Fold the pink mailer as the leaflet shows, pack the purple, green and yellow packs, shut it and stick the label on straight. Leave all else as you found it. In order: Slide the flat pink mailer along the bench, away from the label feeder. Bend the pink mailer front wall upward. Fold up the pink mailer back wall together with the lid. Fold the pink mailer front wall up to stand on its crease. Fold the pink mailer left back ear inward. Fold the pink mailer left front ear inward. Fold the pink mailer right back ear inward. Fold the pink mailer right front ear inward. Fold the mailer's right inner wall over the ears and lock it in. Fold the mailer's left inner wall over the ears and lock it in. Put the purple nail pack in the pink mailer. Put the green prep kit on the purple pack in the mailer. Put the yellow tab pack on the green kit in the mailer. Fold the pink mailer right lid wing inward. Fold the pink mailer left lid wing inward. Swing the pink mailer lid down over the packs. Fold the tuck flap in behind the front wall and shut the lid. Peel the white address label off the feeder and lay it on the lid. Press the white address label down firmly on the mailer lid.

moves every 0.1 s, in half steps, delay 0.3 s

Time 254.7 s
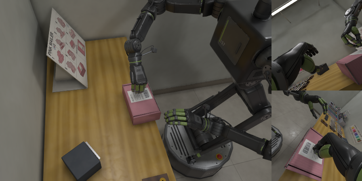C550 R518707421501600494523494403000t513542623i521549625m504549624r488551622l472553609e540639510 L547700372407536507536593502050t515486625i521421625m504421625r487421622l473418610e654681321

R502512500t501501499i500501500m500501500
R503494503t501500500i501502501r500501500l500501500
R503462503t501493500i501511502m500508501r499508501l499508501
R497436514500502500500t501483501i502518502m499519502r499518501l500513501
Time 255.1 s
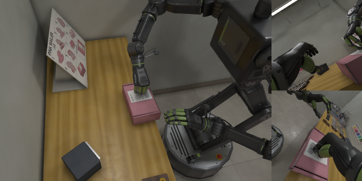C550 R520712421501600493523493403000t513542624i521549625m504549625r488551622l472553609e541642510 L547700372407536507536593502050t515486625i521421625m504421625r487421622l473418610e654681321

R487440548496508501500t501478500i500523500m500521501r500522500l500518500e515466551
R481454582494514501500i499517499m501516499r501515499l500512500e531472579
R480460596492518498500i499510498m501508499r501508499l500511499
R479460598492518498500t500497500
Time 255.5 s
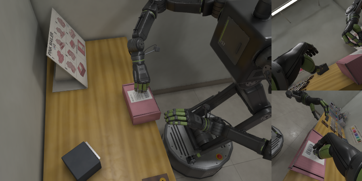C550 R520705422501600493522493403007t514535624i522558628m503558626r487559622l472560610e541638513 L547700372407536507536593502050t515486625i521421625m504421625r487421622l473418610e654681321

R478460595494516499500t501500500
R479462592494516499500e551486565
R477462591494516499500t500501500e552488559
R479466581494514499500e545488547
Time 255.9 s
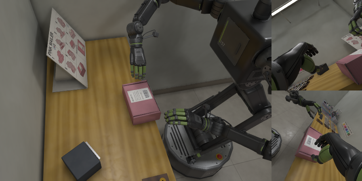C550 R515696442500599488510488401040t515519624i521574626m504574626r488574622l472575609e550634531 L547700373407536507536593502050t515486625i521421625m504421625r487421622l473418610e654682321

R491482547e525498524
R499492512500502500500e508500508
hold
hold
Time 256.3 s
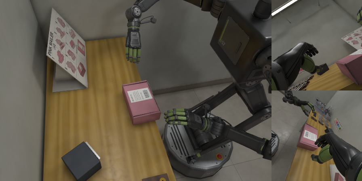C550 R511688461499598483498483402040t515519624i521575626m504574626r488575622l472576609e561632544 L547700373407536507536593502050t515486625i521421625m504421625r487421622l473418610e654681321

hold
hold
hold
L502500500
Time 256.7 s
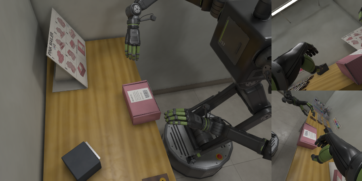C550 R510687463499598482497482402040t515519624i521575626m504574626r488575622l472576609e562632545 L547700373407536507536593502050t515486625i521421625m504421625r487421622l473418610e654681321

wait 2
R510508474502496500500t500502500i500497500m500497500r500498500l500497500
R520516449504492501500t500505500i500494500m500494500r500495500l500494500
R524520440504490499500
R522520441504488501500t500504500i500494500m500494500r500495500l501494500
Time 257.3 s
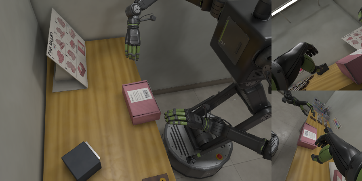C550 R510687463499598483497483402040t515519624i521575626m504574626r488575622l472576609e561632544 L547700373407536507536593502050t515486625i521421625m504421625r487421622l473418610e654681321

R524520442504488501500t500504500i500494500m500494500r500495500l501495500e469500464
R524518442504490501500i500494500m500494500r500495500l500495500e468500460
R524518442504490501500t500504500i500494500m500494500r500495500l500495500e469500458
R524520442504490501500t500504500i500494500m500494500r500495500l500495500
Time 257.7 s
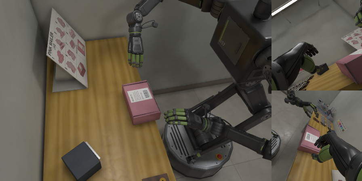C550 R514692451500599486505486401029t515524624i521569626m504568626r488570622l472570609e555633538 L547700373407536507536593502050t515486625i521421625m504421625r487421622l473418610e654681321

R521518443504490501500t500504500i500494500m500494500r500495500l500495500
R523520444504488501500t500504500i500494499m500494499r500495500l500495500
R523520444504488501500t500504500i500494499m500494499r500495500l500495500
R523520446504490501500t500505500i500494500m500494500r500495500l500495500
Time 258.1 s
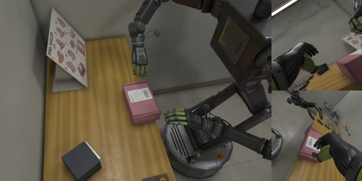C550 R519697438501599489512489401017t515528624i521561626m504560626r488563622l472564609e548633529 L547700373407536507536593502050t515486625i521421625m504421625r487421622l473418610e654681321

R518532457501492502500t500505500m500496500r500495500l500495500e482512455
R513542472501496502500t500505500i499496500r500495500l500495500e488518464
R507536487500498500500t500505500r500495500e494518480
R504528499t500505500i500499500
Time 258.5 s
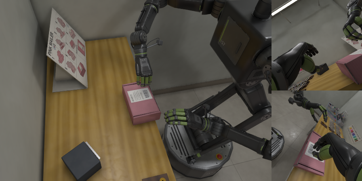C550 R523702425501600493521492403005t515533624i522554625m504553625r488557622l472557609e542636517 L547700373407536507536593502050t515486625i521421625m504421625r487421622l473418610e654681321

R501524502t500505500
R501520502t500502499i500498499m500499500
R500512502t500507497i499495498m500498499
R501502502t501511496i499493497m500497499
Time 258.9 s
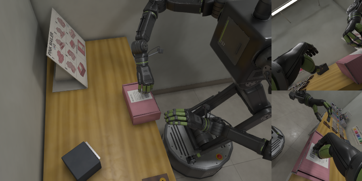C550 R525710421501600493524493403000t515539625i521551626m504551625r488551622l472553609e541639512 L547700372407536507536593502050t515486625i521421625m504421625r487421622l473418610e654681321

R502490500t501512496
R500476500m500498499
R500466502t500502499i500497499m500501500
R496466501m500500499
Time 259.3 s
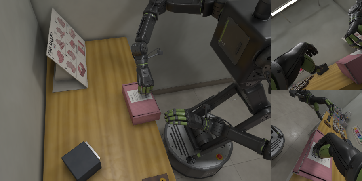C550 R525713422501600493523493403000t515541624i521551625m504549625r488551622l472552609e541641512 L547700373407536507536593502050t515486625i521421625m504421625r487421622l473418610e654681321

R466478498i500497499m501500500
R434492493m500499500e491504469
R420500492
R422500490
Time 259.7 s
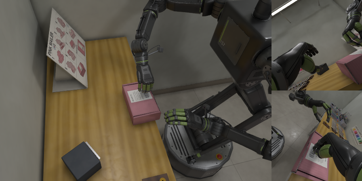C550 R524707421501600493523493403000t515541624i521551626m504550625r488551622l472552609e541638513 L547700373407536507536593502050t515486625i521421625m504421625r487421622l473418610e654681321

R454512495
R485522501
R501528502
R503528503
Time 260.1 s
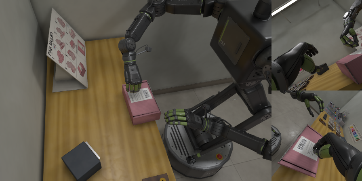C550 R508706420501600493523493403000t515541624i521551626m504549625r488551622l472552609e539641505 L547700372407536507536593502050t515486625i521421625m504421625r487421622l473418610e654681321

R501516502
R501506502t500505499i499496499
R502492500t501509497i499493497m500498499
R502476500t501510497
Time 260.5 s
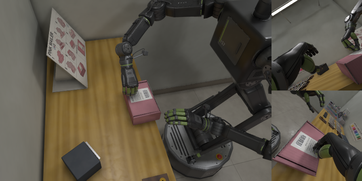C550 R506712420501600493523493403000t515541624i521551626m504549625r488551622l472552609e539645502 L547700373407536507536593502050t515486625i521421625m504421625r487421622l473418610e654681321

R501464502e496474507
R502460509l500501500
R507458543498504500500t501501499i500500499m500505500r499506501l499506501
R509458578496510499500t500487501i500514502m500512501r500511500l499514501
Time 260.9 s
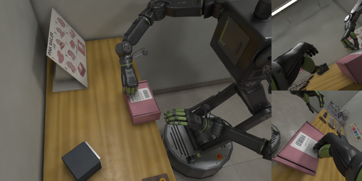C550 R506710420501600494523494403000t515542624i521551625m504549625r488551622l472552609e539644503 L547700372407536507536593502050t515486625i521421625m504421625r487421622l473418610e654681321

R509458596496512499500t500478501i501521500m499523501r500522500l500517500
R508456598496512499500t500478501i500520500m500517500l501517499e537474589
R509458596496510499500m501514500e546476587
R509460594496510499500m501506500r500505499l501507500e549484579
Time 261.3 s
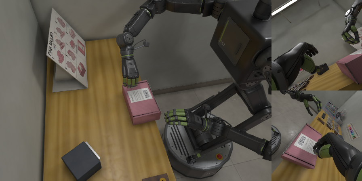C550 R507702428501600492520492402000t515541623i521554626m504554625r487556622l471559610e541639513 L547700372407536507536593502050t515486625i521421625m504421625r487421622l473418610e654681321

R509460594494512499500e553486574
R508462588497510497500r500501500e551486563
R506474555499506498500e529492533
hold
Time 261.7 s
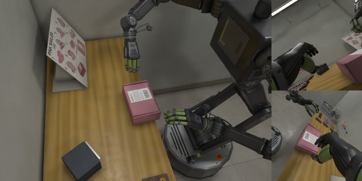C550 R509692449500599488511489401039t515520624i521574626m504573625r488574622l472575609e551634533 L547700373407536507536593502050t515486625i521421625m504421625r487421622l473418610e654681321

hold
hold
hold
R504498501
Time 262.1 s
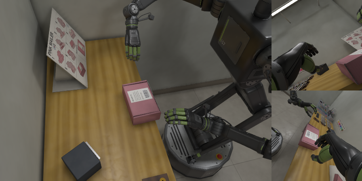C550 R510687462500599486506486401040t515519624i521574626m504574625r488575622l473577610e558632541 L547700373407536507536593502050t515486625i521421625m504421625r487421622l473418610e654681321

R509502488500498502500t500505500i500494500m500495500r500495500l500497500
R516512465501496502500
R520518447504494501500t500505500i500494500m500495500r500495500
R524520440504492499500t500504500i500494500m500495500r500495500l500497500
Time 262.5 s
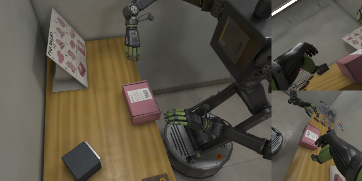C550 R510687461501599486506486401040t515519624i521574626m504574625r488575622l473577610e558632541 L547700373407536507536593502050t515486625i521421625m504421625r487421622l473418610e654681321

R524520442502492500500t500504500i500494500m500495500r500495500l500497500e473500467
R523520444502494500500t500504500i500494500m500495500r500495500l500497500
R523520444502494500500t500504500i500494500m500494500r500495500l500496500
R526520442502492500500t500504500i500494500m500495500r500495500l500495500
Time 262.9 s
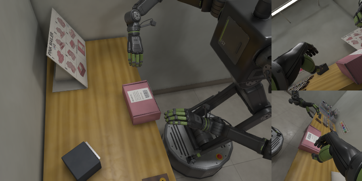C550 R514691451501599488510488401028t515525624i521567626m504568626r488569622l473574610e554633536 L547700373407536507536593502050t515486625i521421625m504421625r487421622l473418610e654681321

R526520442502492500500t500504500i500494500m500494500r500495500l500495500
R523520444501494502500t500504500i500493500m500494500r500495500l500494499
R523520446501494502500t500504500i500493500m500494500r500494500l500494499e476502453
R525518446504492501500t500504500m500494499r500494500l500494500
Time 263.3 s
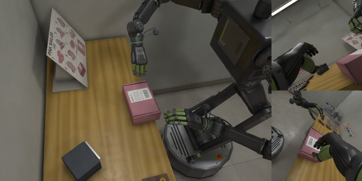C550 R518696439501600490516490402016t515529624i521560626m504561626r488562622l472569610e548634528 L547700373407536507536593502050t515486625i521421625m504421625r487421622l473418610e654681321

R519526453502494500500t500505500m500494500r500494500l500496500
R513542468500496500500t500505500m500496500r500495500l500495500
R508544483t500505500l500495500
R505534495t500505500l500495500
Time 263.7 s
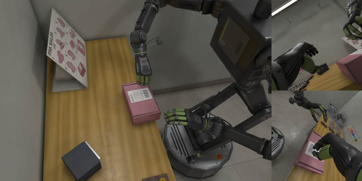C550 R523701426501600493521493403004t515534624i522552626m504554625r488555622l472562609e543635518 L547700373407536507536593502050t515486625i521421625m504421625r487421622l473418610e654681321

R504526501t500505500l500496500
R501524502t500504498i499497498m500499499
R500518502t500506498i499495498m500498499
R501512502t500509497i499494498m500498499
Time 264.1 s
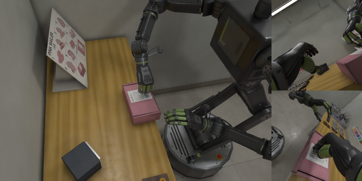C550 R525710421501600493523493403000t515539625i521551626m504550626r488551622l472556609e541641513 L547700373407536507536593502050t515486625i521421625m504421625r487421622l473418610e654681321

Rt500511496i499493497m500498499
Rm500498499
hold
R502502500
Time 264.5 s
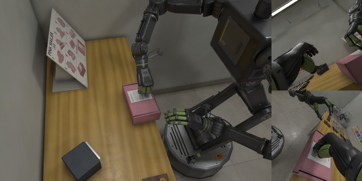C550 R525713421501600493523493403000t516541624i521551626m504549625r488551622l472553609e541643512 L547700373407536507536593502050t515486625i521421625m504421625r487421622l473418610e654681321

R502490500t501508497i500493498e498484501
R502476500e496480499
R502466500t501509497i500492497
R484472498t501509497
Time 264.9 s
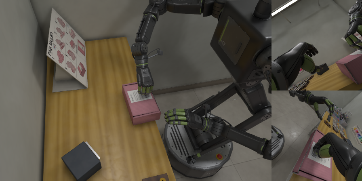C550 R525713421501600493523493403000t515543623i521552625m504549625r488551622l472553609e541643512 L547700373407536507536593502050t515486625i521421625m504421625r487421622l473418610e654681321

R451486489
R446502485
R473518492
R494526499t500502499i499497499m500501500
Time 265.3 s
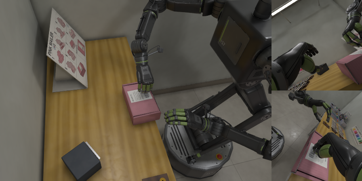C550 R523708421501600493523493403000t515543624i522551626m504549625r488551622l472553609e541639512 L547700372407536507536593502050t515486625i521421625m504421625r487421622l473418610e654681321

R501526502t500501499
R503520503i499497499
Rm500499500
R502510500502500500500t501505498i500495498
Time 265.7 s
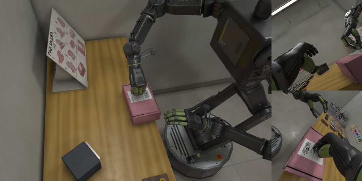C550 R516711419501600493523493403000t515543624i522551626m504549625r488551622l472553609e540643507 L547700372407536507536593502050t515486625i521421625m504421625r487421622l473418610e654681321

Rt501509497i499493497m500497499
hold
R503500503t501510497
R504484501
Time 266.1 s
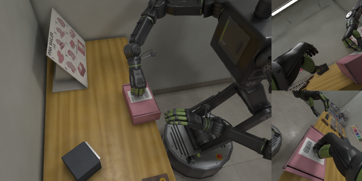C550 R516712419500600493523493403000t515542623i521551626m504549625r488551622l472553609e540644507 L547700373407536507536593502050t515486625i521421625m504421625r487421622l473418610e654681321

R502468500e497476505
R502458500i500492497
R502456525498502500500t501506498i500495498m500501500r500503500l500502500
R499456566496508499500t501494501i500506501m500509501r499511501l499509501
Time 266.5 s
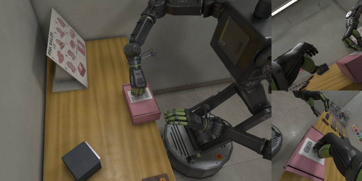C550 R516712419501600494523494403000t515543623i521552625m504549624r488551622l472553609e540643507 L547700373407536507536593502050t515486625i521421625m504421625r487421622l473418610e654681321

R496458596494512499500t500481501i500516501m500521501r500516500l499518501
R497458604494514499500t500476501i500520500m499523501r500518500l501519500e544478594
R499460602494514499500i500517499m500517500r501511499e550478587
R500460598494514499500t500491500r500509499l501508499e553482580
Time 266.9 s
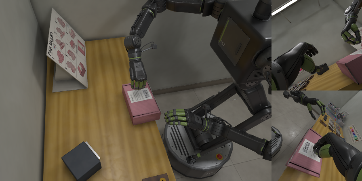C550 R516702425501600492520492402000t515543623i522553626m504551625r487554622l472556609e542638515 L547700372407536507536593502050t515486625i521421625m504421625r487421622l473418610e654681321

R498460598494514499500
R498458596496512499500
R499466574496510499500
R500484535
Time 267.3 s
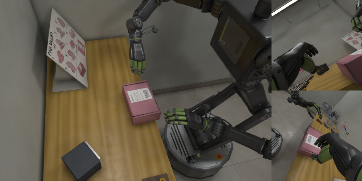C550 R515694447500599487509487401038t515520624i521573625m503574625r488571622l473575609e553634535 L547700373407536507536593502050t515486625i521421625m504421625r487421622l473418610e654681321

hold
hold
hold
hold
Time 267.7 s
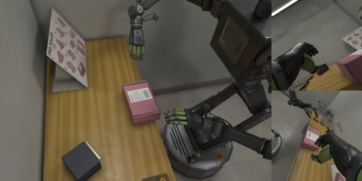C550 R515687463499599484502484401040t515519624i521574625m504574625r487575621l472577609e563632546 L547700373407536507536593502050t515486625i521421625m504421625r487421622l473418610e654681321

hold
hold
hold
hold
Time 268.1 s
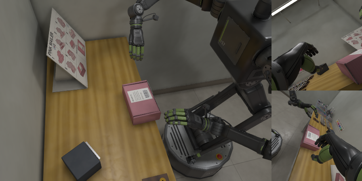C550 R515687462500599484502484401040t515519624i521574625m504574625r487575621l472577609e563632545 L547700373407536507536593502050t515486625i521421625m504421625r487421622l473418610e654681321

R502498500
hold
hold
hold
